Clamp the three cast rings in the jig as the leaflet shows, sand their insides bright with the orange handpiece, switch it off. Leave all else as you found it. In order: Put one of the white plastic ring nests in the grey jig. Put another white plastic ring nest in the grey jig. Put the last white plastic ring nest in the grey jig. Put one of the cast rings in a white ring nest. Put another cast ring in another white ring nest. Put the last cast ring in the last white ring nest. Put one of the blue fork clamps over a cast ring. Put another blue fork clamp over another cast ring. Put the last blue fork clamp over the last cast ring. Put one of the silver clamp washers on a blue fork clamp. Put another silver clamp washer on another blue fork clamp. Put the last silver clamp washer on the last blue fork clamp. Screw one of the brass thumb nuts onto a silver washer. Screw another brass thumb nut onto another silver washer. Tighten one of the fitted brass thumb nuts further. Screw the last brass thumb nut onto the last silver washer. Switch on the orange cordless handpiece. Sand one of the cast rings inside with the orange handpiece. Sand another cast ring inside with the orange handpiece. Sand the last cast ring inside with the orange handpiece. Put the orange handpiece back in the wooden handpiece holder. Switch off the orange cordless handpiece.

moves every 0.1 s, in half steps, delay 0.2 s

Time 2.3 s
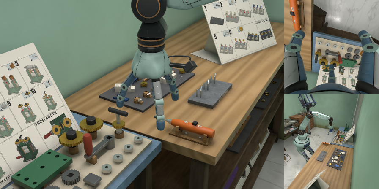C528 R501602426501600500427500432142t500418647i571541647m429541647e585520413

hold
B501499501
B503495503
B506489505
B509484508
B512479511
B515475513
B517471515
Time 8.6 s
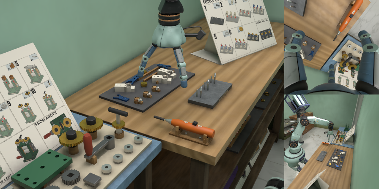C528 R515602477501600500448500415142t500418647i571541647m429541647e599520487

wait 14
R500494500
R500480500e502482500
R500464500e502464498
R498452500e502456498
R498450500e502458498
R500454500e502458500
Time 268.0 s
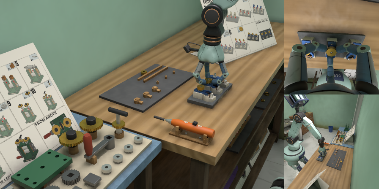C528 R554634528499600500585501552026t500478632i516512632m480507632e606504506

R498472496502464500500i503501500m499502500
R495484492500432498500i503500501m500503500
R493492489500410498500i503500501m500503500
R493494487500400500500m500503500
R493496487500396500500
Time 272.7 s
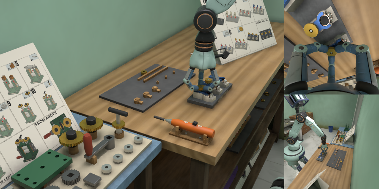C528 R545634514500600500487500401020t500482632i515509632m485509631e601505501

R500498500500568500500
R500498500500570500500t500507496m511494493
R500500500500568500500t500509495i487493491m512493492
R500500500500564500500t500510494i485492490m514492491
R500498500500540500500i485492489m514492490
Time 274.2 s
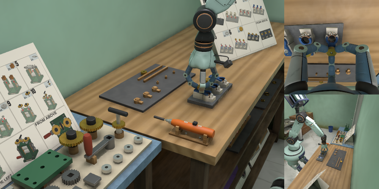C528 R545634514500600500407500462020t500482632i515509632m485509632e601505501

R500498500500566500500
R500498500500540502500
hold
R500500500500502500500
Ri488495492m510494493
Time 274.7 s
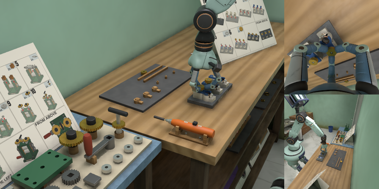C528 R545634514500600500401500512020t500482632i515509632m485509632e601505501

R500498500500502500500t500509494i486493490m513492491
R500498500500526500500t500510493i484492489m514491489
R500500500500554500500
R500498498500566500500t500507495i488495492m510494493
R500498498498570500500t500506496i489495493m509494494
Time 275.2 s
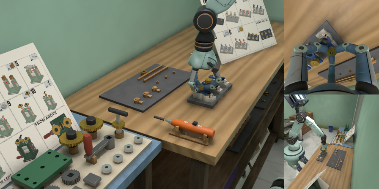C528 R545634514500600500403500526019t500482631i515509632m485509632e601505501

R500498500498570500500t500507496i488495492m510493493
R500498500500566500500t500509495i487494491m512492492
R500498500500544500500t500507496i489496493m509494494
hold
Rt500508495i487495491m511492492
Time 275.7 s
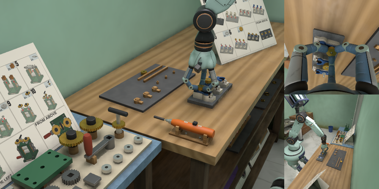C528 R545634514500600500436500577020t500482631i515508632m485509632e601505501

Rt500509494i485494490m512491491
Rt500510494i484493489m514490490
hold
R500498498
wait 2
R500496498500530500500t500512492i481492486m516489487
R500496498500558500500t500517488i476489479m522486480
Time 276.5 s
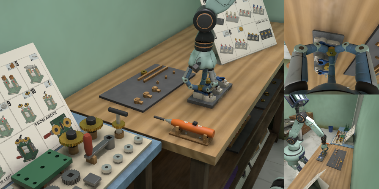C528 R545634514500600500438501579019t500482631i515508632m485509632e601505501

R500498498500570500500t500517487i475488478m522485479
R500498500500572500500
R500496500500572502500
R500496498500566502500
R500496498500540500500i475489478
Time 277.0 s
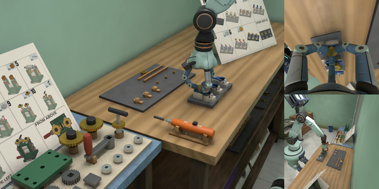C528 R545634514500600500474501597018t500483631i515508631m486509631e601505501

hold
R498496500500504500500
hold
hold
R500496500500518500500
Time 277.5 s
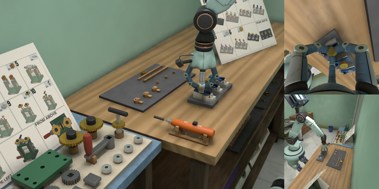C528 R545634514500600500512500599018t500483631i516508631m486510631e601505501

R500496500500538500500
R498496500500544500500i474490478m521483480
R498496500500542500500
R498496500500528500500
hold
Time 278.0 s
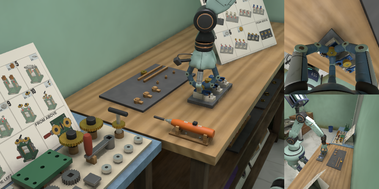C528 R545634514500600500529500596018t500483631i516507631m487510631e601505501

hold
R500496500500470500500t500515489i475492480m518483482
R500496500500444500500t500512492i478495485m514485487
R500496500500458500500t500509494i481496488m511487490
R500496500500486500500t500508495i485495490m511491492
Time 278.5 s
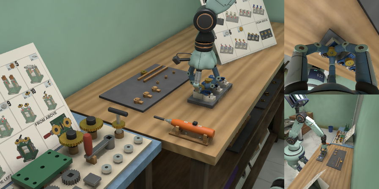C528 R545634514500600500536500593018t500483631i515508631m486510631e601505501

Rt500507496i488495492m511493493
Rt500506496i489495493m510494494
Rt500505497i492496495m508495495
Rt500502499i497499498m503498498
Rt500499500i500501500m499500500
Rt500497500i502502500m498501500
Rt500497499m498501499
Ri501501499
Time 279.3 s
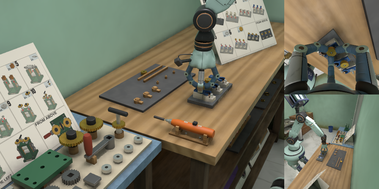C528 R545633514500600500518500598022t500481632i514511632m482508633e601505501

Rm499500500
hold
R500498500
R500484500t500500501i502499500m500501500
R496470504500494500500t500498501i504500501m499503500
R477470527500468500500i504500501
R451484551500440500500i503500501
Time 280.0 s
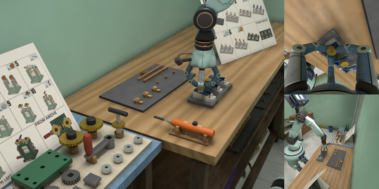C528 R545632514500600500518500598027t500478631i516513632m480509632e602505501

R435498571500422500500
R428506580502412500500
R426508582502408500500
R424510582502406500500
R424514582502408502500
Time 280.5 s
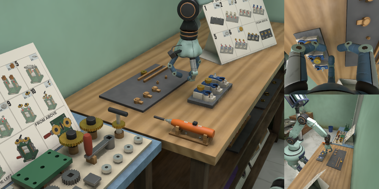C528 R532628528500600499463501593032t500476632i520512633m479512632e596510506

R424514582500406502500
R426514582500406500500
R426516582502406502500
R426518582502408502500
R428518578502412502500
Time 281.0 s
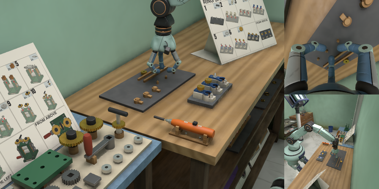C528 R512632550501600499405501531032t500476632i520512633m479512632e582530518

R442514562502430502500
R460510542502452502500
R480504520502476502500
R493502507502492502500
hold
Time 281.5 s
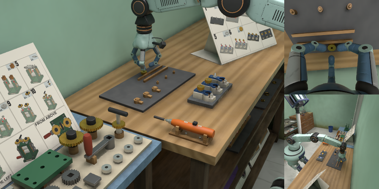C528 R496635568501600499406500465032t500476632i520512633m479512632e571562527

hold
hold
hold
hold
R500502500
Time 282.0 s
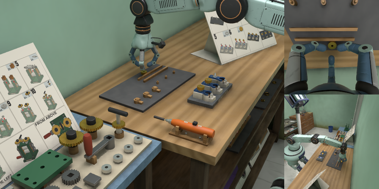C528 R495636569500600500409500459032t500476632i520512633m479512632e571564528

hold
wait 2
R500510498
R498522496
R498524496
R500520498
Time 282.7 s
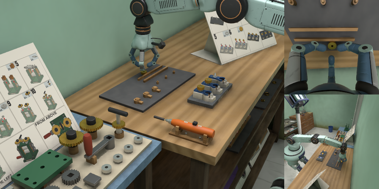C528 R495637569500600500409500459032t500476632i520512633m479512632e570564528

hold
R500504500
hold
Rt500505500i496497500m504498500
hold
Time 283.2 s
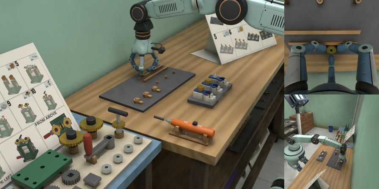C528 R494641569500600500409500459032t500476632i520512633m479512632e570565528

Rt500505500i496497500m504498500
Rt500498500i495497500m504498500
Ri500500499m504498500
Rm504498500
Rm504498500
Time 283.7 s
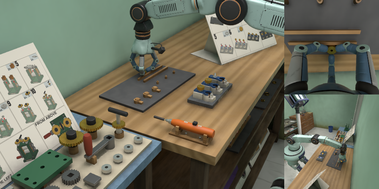C528 R494641569500600500409500459023t500481633i517510633m483510632e570565528

Rt500503499i496497498m502499498
Rt500504499i494496498m503498497
hold
hold
hold
